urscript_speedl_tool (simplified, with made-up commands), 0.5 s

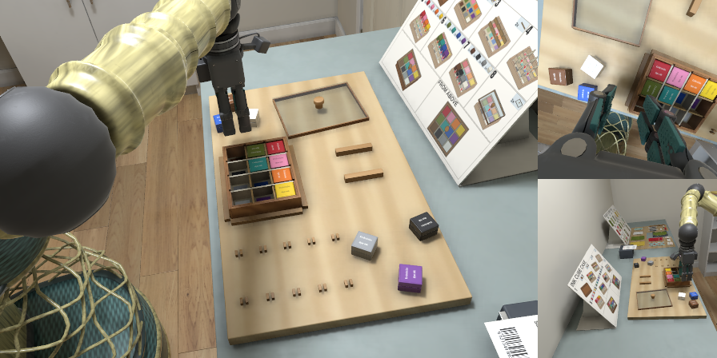R -124 582 747, 0 100 0, 19 0 -98, 47. Camera 691, -7 71 70, 99 10 0

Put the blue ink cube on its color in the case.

speedl(in_tool([-0.042, -0.145, 0.044, 0.00, 0.00, -0.13]), a=5)
rq_move(149)
